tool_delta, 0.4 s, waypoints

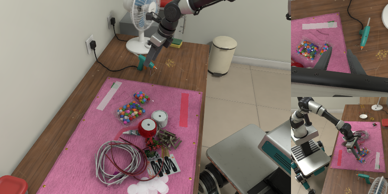R 19 564 827, -33 93 16, 54 4 84, 51. Camera 743, 0 69 72, 100 0 0

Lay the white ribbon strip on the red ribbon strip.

R570467585505515482484
